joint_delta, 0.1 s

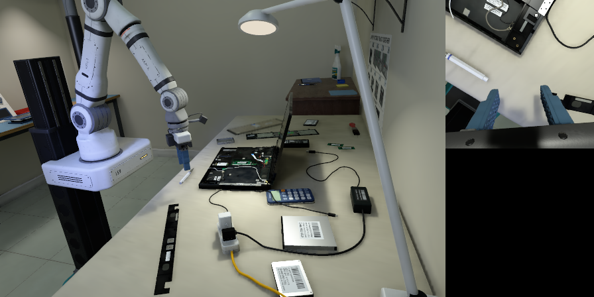R joints 0 19 132 1 28 -47, 440 1 110, 1 1 -100, 72 -69 0, 54. Torso joints 454. Base. Camera 962 -798 505, -39 85 -35, 92 39 -9

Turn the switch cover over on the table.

R552521477495502625500 B500500500
